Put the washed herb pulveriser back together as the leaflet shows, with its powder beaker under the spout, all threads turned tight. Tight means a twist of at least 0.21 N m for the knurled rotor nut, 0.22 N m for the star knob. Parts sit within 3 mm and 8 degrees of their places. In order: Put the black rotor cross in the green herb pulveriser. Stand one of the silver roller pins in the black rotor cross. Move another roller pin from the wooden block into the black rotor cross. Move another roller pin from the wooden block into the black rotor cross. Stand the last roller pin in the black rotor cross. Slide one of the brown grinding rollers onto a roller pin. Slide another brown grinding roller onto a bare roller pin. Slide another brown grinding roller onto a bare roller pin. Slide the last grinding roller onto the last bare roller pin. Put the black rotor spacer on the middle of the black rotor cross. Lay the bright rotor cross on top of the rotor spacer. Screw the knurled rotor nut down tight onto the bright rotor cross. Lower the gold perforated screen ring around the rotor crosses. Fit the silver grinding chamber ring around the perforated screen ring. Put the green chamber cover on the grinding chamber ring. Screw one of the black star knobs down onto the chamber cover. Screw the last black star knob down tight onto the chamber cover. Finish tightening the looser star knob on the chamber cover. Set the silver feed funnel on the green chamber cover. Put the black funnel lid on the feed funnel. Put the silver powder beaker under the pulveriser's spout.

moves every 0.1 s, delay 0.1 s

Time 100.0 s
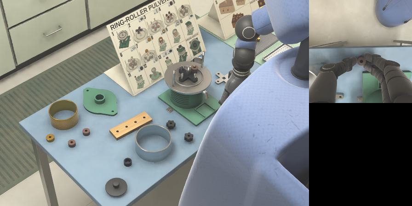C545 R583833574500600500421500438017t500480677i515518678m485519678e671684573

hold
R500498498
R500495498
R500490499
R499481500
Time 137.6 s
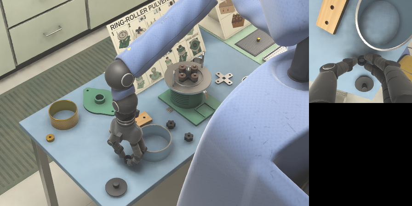C545 R482828511500600500588501453017t500480677i515519678m485521678e556694573

R513452518e525463513
R519450526t500508497i500494498m500494498e534463514
R523450533500499499500t500509497m500493498
R524451536i500493498
R526455537
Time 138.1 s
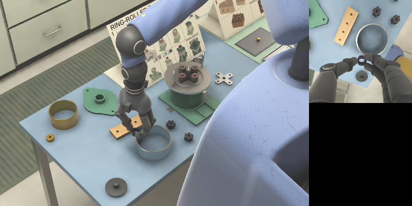C545 R490802523499600501588501453017t500481676i515519678m485521678e571674580

R526456539500499499500e549467508
R528461542e551471506
R531469545500499499500e555480505
R533479549e554487503
R535489551500499499500t500507497i500495498m500494498e551493501
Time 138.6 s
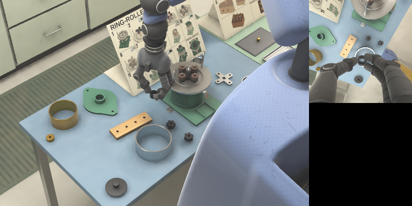C545 R506781546499600500589501455016t500481676i515519678m485521678e600659584

R536494552t500506498m500495499e551499500
R536497552e546501498
R535499551501499499500e541501497
R534502549t500507497e539505497
R530508542t500508497i500494498m500494498e530506497
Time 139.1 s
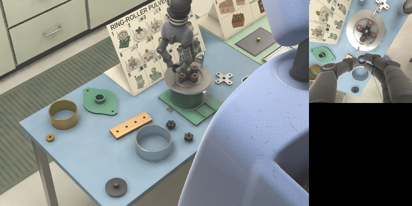C545 R526778575500600500590500456017t500480677i515519678m485521678e626656584

R523515532t500509497m500493498
R514518520
R506517509
R502513502501499500500i500493498
R500506499t500507497i500495498m500494498
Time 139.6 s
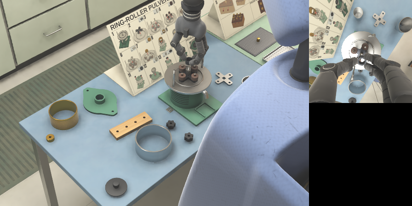C545 R537786591500600500590499456016t500481677i515519678m485521678e636661583

R500501498t500506498m500495499
hold
Ri500496499
Rm500495498
hold
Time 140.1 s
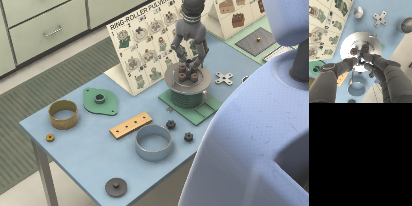C545 R537789591500600500590500457017t500480677i515519678m485521678e636662583

hold
R499499498
R499501498
R500502499
R500501499
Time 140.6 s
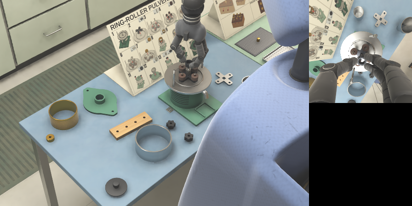C545 R537789591500600500590500457017t500481677i515519678m485521678e636662583

R500501499499500500500
R500503499
R500504498
R499504498
R499503498
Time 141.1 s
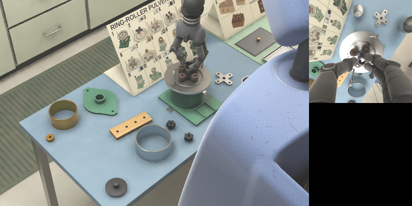C545 R537791591500600499590499457017t500481677i515519678m485521678e635664583

R500503498
R500504499
R500504499
R500504498
R500504498
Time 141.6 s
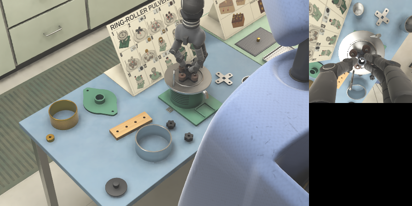C545 R537794591500600499590499457017t500481677i515519678m485521678e635665584

R500503499
hold
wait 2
Rt500503499i500498499m500498499
R500497498t500499500i500499500m500499500
Rt500498500i500502500m500501500
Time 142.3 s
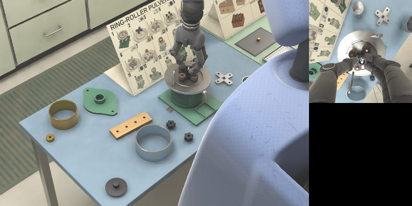C545 R537796591500600499590499457017t500480677i515519678m485521678e634666584

Rt500497500i500503500m500503500
Rt500496500i500505500m500504500
Rt500494500i500505500
Rt500496500
hold
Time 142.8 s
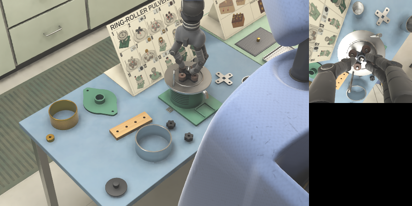C545 R537796591500600499590499457025t500476677i515523678m485524678e635666584

hold
R499497499
R500495499
R500491498501500501500
R500489498
R500489498
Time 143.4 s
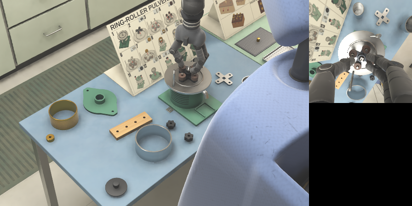C545 R537795591500600499590500457030t500473677i515525678m485526678e636666583

R500491498
R499495499
hold
hold
hold
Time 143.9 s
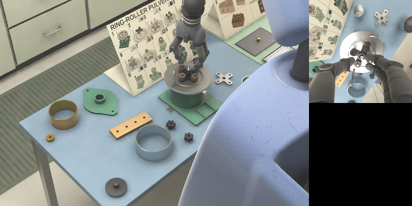C545 R537791591499600500590501457030t500473677i515525678m485526678e636664583

Rt500496501i500504501m500503501
Rt500482505i500519505m500519505
Rt500462506i500536505m500536505
Rt500445500i500554500m500554500
Rt500455496i500548495m500548495
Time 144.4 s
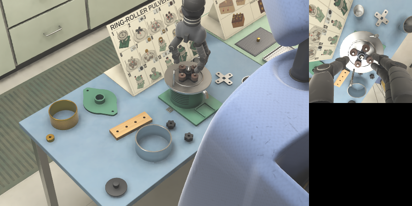C545 R537791591499600500590501457080t500447683i515550683m485550684e636664583

Rt500472494
Rt500488496
Rt500494498
hold
R502499500501502500500t500507499i500491500m500491500
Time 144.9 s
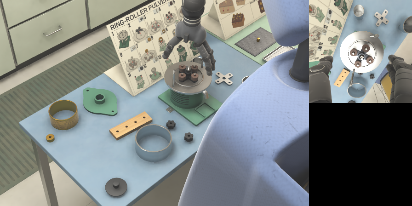C545 R537791591499600500590501457152t500408677i515590678m485590678e636664583

R506499502501505500500t500512500i500487500m500488500
R511499504500507500500t500511500i500488500m500488500
R514500507500510500500t500509500i500489500m500489500
R519502510500514500500t500507500i500488500m500489500e516503497
R523503513500516500500t500507500i500488500m500489500
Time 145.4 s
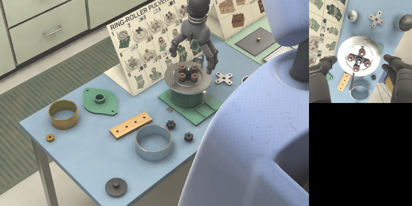C545 R542792594499600501584501445129t500422677i515574678m485574678e641665582

R524504514500517500500t500506500i500489500m500489500
R525507514500518500500t500507499i500488500m500489500
R524509513500519500500t500507499i500488500m500489500
R523511513500519500500t500508500i500488500m500489500
R522513512501518499500t500509500i500488498m500488500
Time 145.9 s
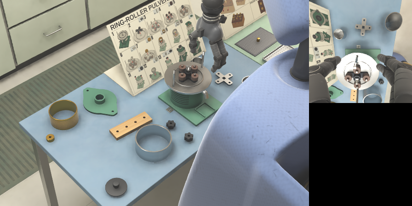C545 R554796602499600500563500423103t500432677i515557678m485559678e652669580

R521516511501518499500t500510500i500495500m500490498e511509497
R519518511500518500500t500510500i500495498m500495500e511510497
R518519510500518500500t500510500m500497498e511512498
R518521509501518500500t500509499e509514497
R516522509501518500500t500501500i500498499m500497498e506514499
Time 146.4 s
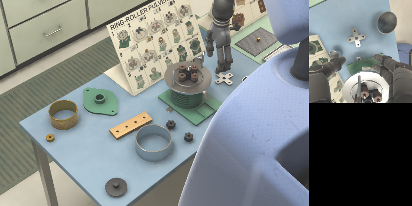C545 R566807609500600500530500405075t500448677i515545676m485546677e658674578

R516523509500518500500t500503500i500496500m500496499
R515521509500518500500t500501500i500499500m500499500
R515522507501518500500t500506500i500498500m500498500
R513523506501518500500t500503498i500503500m500502500
R511521506501514500500t500503500i500500499m500499500
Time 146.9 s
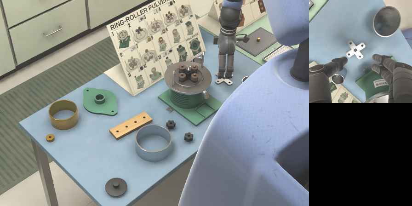C545 R574819614500600500499500400069t500452676i515543676m485543676e662681577

R508517504501507500500t500500498i500502500m500502500
R505513502501503500500
R502509500
R501506498
R500502498e497502501
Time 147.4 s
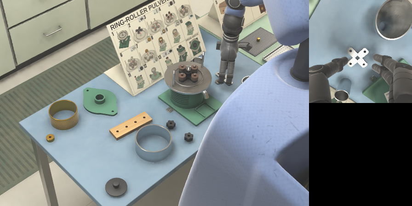C545 R578829617501600500485501401068t500454674i515544676m485545676e662686577

R500500499500500501500e498498501
Re498500501
hold
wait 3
R500499499t500505493i500496493m500495493
R499501499
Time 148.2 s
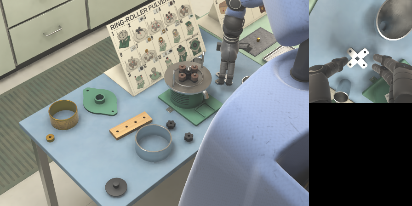C545 R578830617500600500485500401068t500454674i515544676m485545676e662686577

R499503500t500505492i500496492m500496492
R499504500t500501500i500500501m500500501
R500504499t500499500i500499498m500500498
R500503499500499500500t500500502i500499500m500499500
R500503499t500502502i500496498m500496498
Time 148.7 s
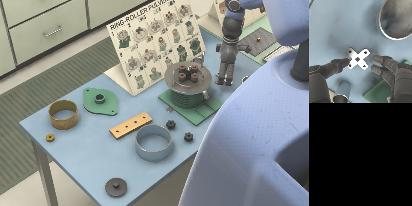C545 R578832617500600500485500401059t500459668i515540670m485540669e661687577

R499503499t500501498i500500499m500500499
R499504499t500500497
R500504499t500499497
R500504498
R500503498
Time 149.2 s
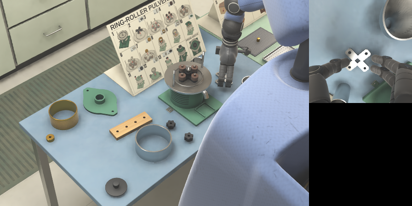C545 R578835617500600500486500401056t500460666i515538667m485538667e659688577

R500502499
hold
hold
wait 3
R500501498t500504494i500496493m500495493
R500504498t500505493
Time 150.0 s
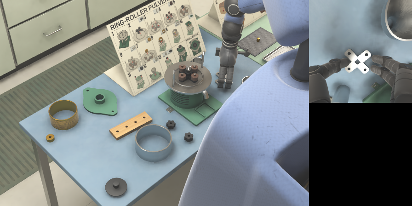C545 R578836617500600500486500401057t500459666i515539667m485539667e659689577

Ri500496494m500496494
Rt500499502i500500499m500496498
Rt500497506i500500501m500495500
Rt500497505i500499500m500499500
Rt500503500i500497499m500499499
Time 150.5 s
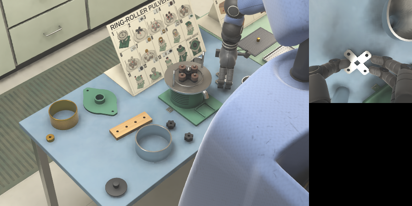C545 R578838617500600500486500401049t500462662i515535661m485532660e659690577

Rt500507498i500495498m500497498
Rt500509497i500493497m500495498
Rt500508498
R499496499t500509495i500491497m500494498
R499491499
R498481498
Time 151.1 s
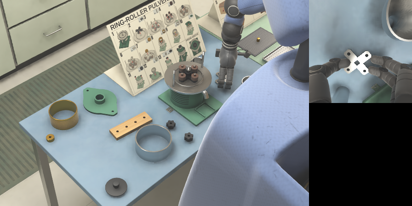C545 R578838617500600500486500401049t500462663i515535661m485531660e659690577

R497471497
R495461495
R492453494500499499500e503481500
R490447492500498499500e501477501
R487443491499498499500
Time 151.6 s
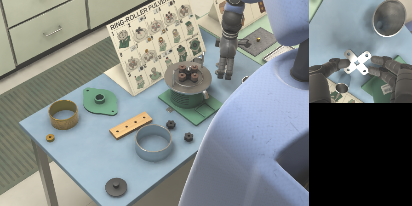C545 R576824616500600501486501401049t500462662i515535661m485531660e663683576

R487441490499498500500
R486441489500498500500e500478499
R480446485499498499500e491478503
R471453479499497499500e481479506
R461468473e470475509
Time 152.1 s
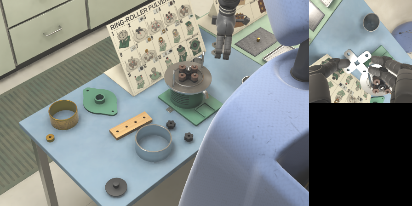C545 R570794611499600501490501401049t500462662i515535661m485531660e664670576

R455484468500498499500e463482511
R453496467500498499500e459493512
R456506467499498500500e459504511
R464512473499498500500e466508509
R474516479t500509497m500494498e474510507
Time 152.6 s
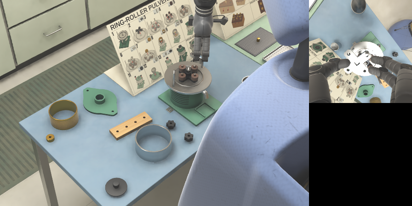C545 R545785594501600500494500400049t500462662i515535661m485531660e645663581

R485515488e486510504
R494513494e495509502
R498509497
R499502498
hold
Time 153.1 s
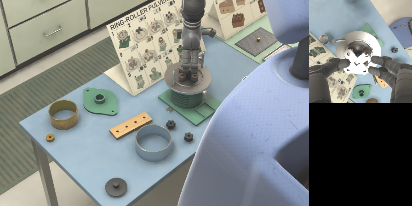C545 R537793589501600500495500400049t500462662i515535661m485531660e636667583

R500498499
hold
hold
hold
R500499498500499501500
R501501497500496502500
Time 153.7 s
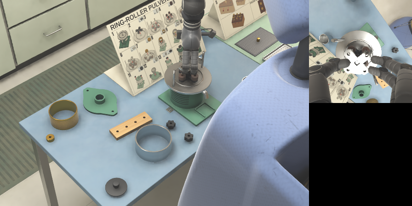C545 R537793589501600500495500400049t500462662i515535661m485531660e636667583

R502502497
R501503498500498501500
R499503499
R499503499
R500503499
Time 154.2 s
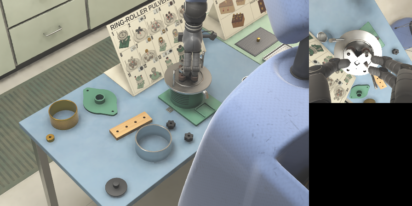C545 R538796589499600499500499400049t500462662i515535661m485531660e638669583

R500503498
R500502498
hold
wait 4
R500499498
R500500498500501499500
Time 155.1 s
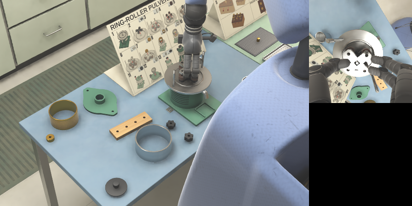C545 R538798589499600499500499400049t500462662i515535661m485531660e638670583

R500501498
R499501499
R500501499
R500500498
R500501498
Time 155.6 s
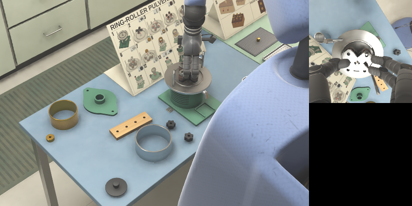C545 R538799589499600499499499400049t500462662i515535661m485531660e637671584

R499502498500500500500
R499502499
hold
R500498498
hold
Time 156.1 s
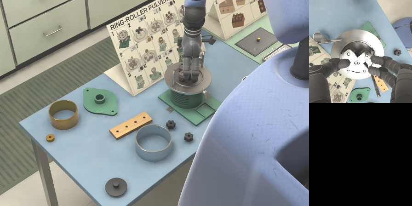C545 R538801588499600499499499400049t500462662i515535661m485531660e637671584

hold
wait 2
R500496499t500506498i500495498m500496499
R500494499t500501500i500499500m500499500
R499494499t500499501i500501502m500501500
R499494498t500498503i500503504m500503500
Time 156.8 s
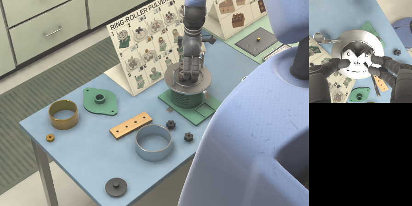C545 R538800588499600499499499400049t500461662i515535661m485531660e637671584

R500493498t500495506i500504506m500505502
R500491498t500498503m500507507
R500488499500500499500
R500485499501500499500t500499500
R500487498t500500499
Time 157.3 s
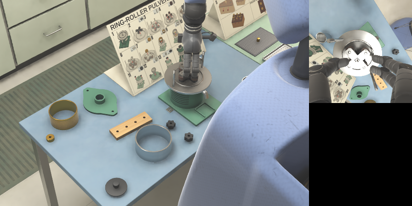C545 R538796588500600499499499400058t500458667i515539667m485538665e637669583

R500491498t500501498
R500495499
Rt500501499
hold
hold
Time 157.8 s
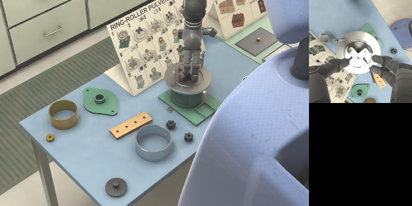C545 R538792588500600500499500400057t500459665i515539667m485539667e638667583

Rt500498502i500502502m500503502
Rt500486509i500509506m500513508
Rt500467514i500532513m500532513
Rt500459510i500542510m500541510
Rt500465503i500538504m500536503
hold
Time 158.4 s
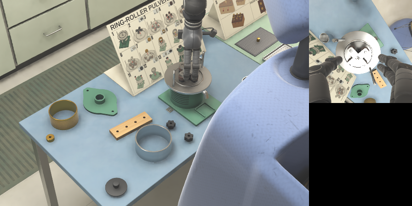C545 R538792588500600500499500400117t500429679i515568680m485569680e638668583

Rt500492498i500509498m500509498
Rt500496498
Rt500497499
R495498496500499500500t500507500i500492500m500491500
R487498493500498500500t500513500i500487500m500488500
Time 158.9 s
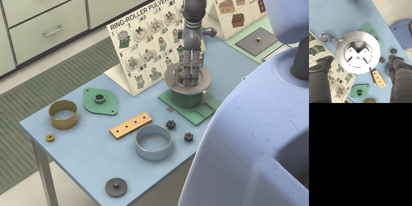C545 R538792588500600500499500400152t500408676i515590678m485590678e638668583

R476499489500496499500i500488500m500488500
R466500486500494499500t500509500i500489500m500489500e465499505
R456500482500492500500t500507500i500488500m500489500e456499504
R448500479500491500500t500506500i500488500m500489500e449501503
R444500476500490500500t500506500i500489500m500489500e446503502
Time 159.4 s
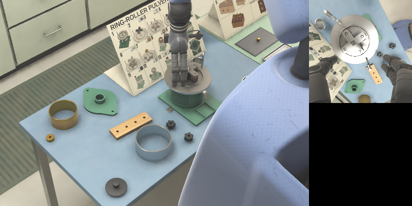C545 R526793584501600500506499400128t500423677i515574678m485574678e622667585

R442499476501490501500t500507500i500488500m500489500e444503499
R442500475501490501500t500508500i500488500m500488500e442502496
R443502474500489500500t500509500i500488500m500488500
R442500476500489500500t500509500i500488500m500488500
R443501476500490501500t500509500i500489500m500488500
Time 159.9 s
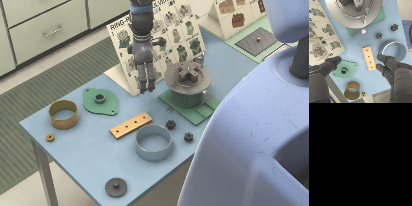C545 R492794570501600500527499404097t500435677i515554678m485555678e590667584

R442499476500490501500t500509500i500495500m500495500e444502485
R442500476501490501500t500509500i500496500m500495500
R442501475501489501500t500509500
R443504475500489501500t500505500i500499500m500499500
R444510476500490501500t500502499i500496499m500496499
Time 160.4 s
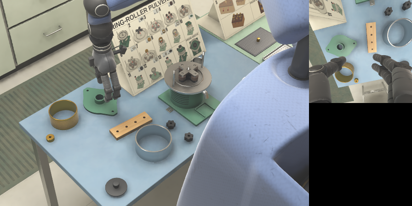C545 R460795558501600500546499411073t500448677i515544678m485544678e558669575

R445517477501490501500t500503500i500499500m500499500e445514470
R448524478501490501500t500505500
R451531480501490501500t500502500i500499500m500499500
R456537481501490501500t500506499i500495499m500495499
R458537482501490501500t500502500i500501500m500501500
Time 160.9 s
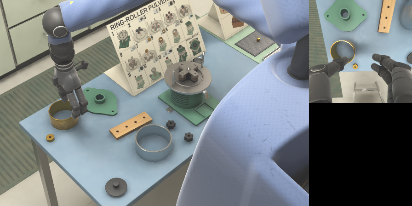C545 R431806546502600499562499422066t500454677i515542678m485542678e528678558

R464535484501491501500i500502500m500502500
R471531487501493501500
R481525492501495502500m500501500
R490519495
R497513499501500501500
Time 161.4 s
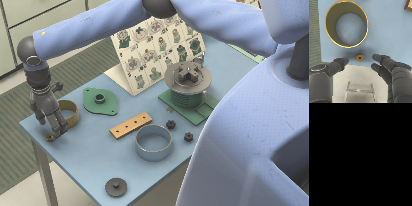C545 R413823539502600499573498432064t500456677i515542678m485542678e510691540

R499508499
hold
hold
hold
hold
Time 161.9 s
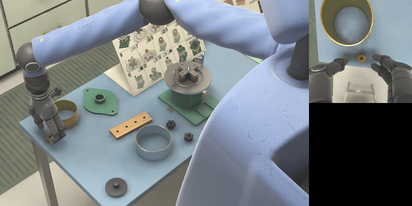C545 R411829538501600500574500432064t500456677i515543678m485542678e509694538

R501499499
hold
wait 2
R500500499t500509500i500492500m500492500
R500502499t500512500i500488500m500488500
R501503499t500511500i500488500m500488500
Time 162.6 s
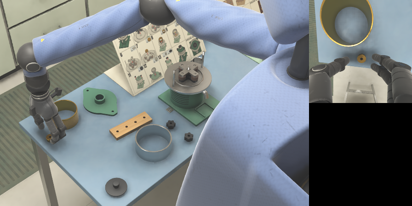C545 R411829539501600500573500432057t500460677i515539678m485539678e509694538

R501503499t500503499i500498500m500498500
R501503499500500501500t500507498i500496499m500496499
R500504498t500502499i500499500m500499500
R500504499t500506499i500495499m500495499
R500504498t500508498i500493499m500493499
